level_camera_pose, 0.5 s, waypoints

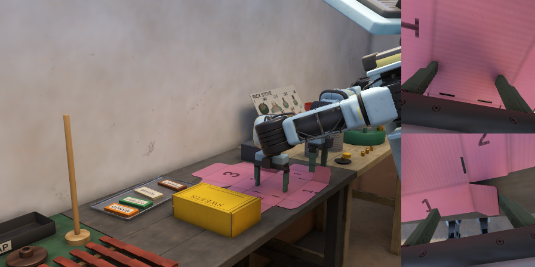R 428 506 1522, -5 100 -7, 59 8 80, 102. L 245 557 1462, 0 100 0, 80 0 -60, 100. Base. Camera 572, 0 24 97, 100 2 0
R607627631495600493559508580102 L561639615500600500580500440100 B500500500

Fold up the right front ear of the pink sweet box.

R600628622477592468554540574035 L561643615501600500580500440100
